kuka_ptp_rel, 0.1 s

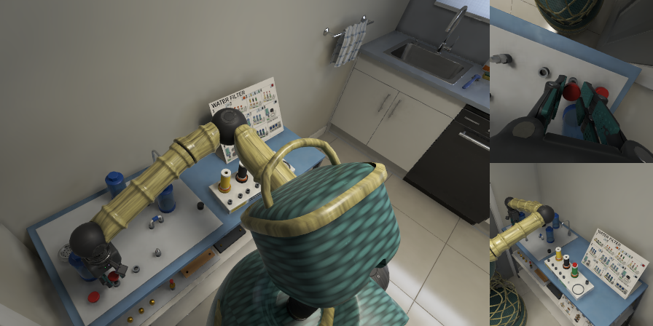R joints 102 -8 79 107 98 75 -87, 424 332 84, 0 0 -100, -34 94 0, 29. Torso joints 553. Camera -1 203 986, 56 -39 -73, -46 -88 11

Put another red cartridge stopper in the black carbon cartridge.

PTP_REL {A1 0.97, A2 1.61, A3 1.09, A4 0.91, A5 1.17, A6 0.88, A7 -0.71}
GRIP(15.1)
